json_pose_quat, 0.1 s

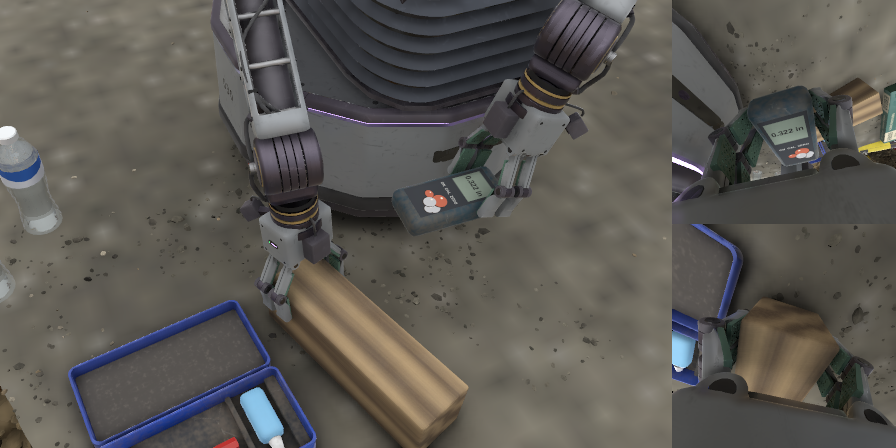R 353 -308 63, 13 5 -99, -31 95 0, 89. L 390 -61 207, -3 -32 -95, 100 -7 -1, 72. Camera 875 -546 853, -58 32 -75, 43 90 4
{"right": {"position": [0.353, -0.308, 0.063], "rotation": [0.066, -0.157, 0.985, 0.012], "gripper": 0.089}, "left": {"position": [0.390, -0.061, 0.207], "rotation": [0.108, 0.723, 0.672, -0.120], "gripper": 0.072}}

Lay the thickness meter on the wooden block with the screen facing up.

{"right": {"position": [0.353, -0.304, 0.064], "rotation": [0.065, -0.187, 0.980, 0.015], "gripper": 0.078}, "left": {"position": [0.390, -0.061, 0.208], "rotation": [0.109, 0.723, 0.671, -0.121], "gripper": 0.062}}
